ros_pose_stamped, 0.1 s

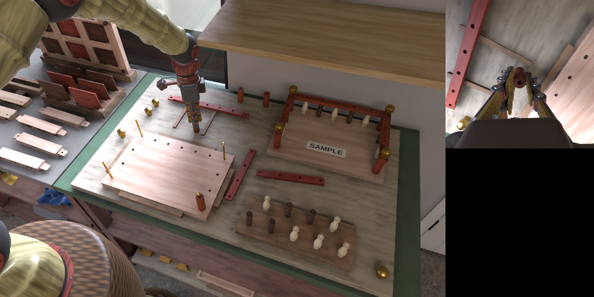R 622 -231 877, 0 0 -100, -97 -26 0, 19. Camera -93 -439 1623, 62 11 -77, 11 -99 -5
pose: {position: {x: 0.6225, y: -0.2307, z: 0.8766}, orientation: {x: -0.793, y: 0.609, z: -0.001, w: 0.001}}
gripper: {position: 0.0193}

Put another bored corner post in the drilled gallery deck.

pose: {position: {x: 0.6215, y: -0.2296, z: 0.8864}, orientation: {x: -0.793, y: 0.609, z: -0.001, w: 0.001}}
gripper: {position: 0.0096}
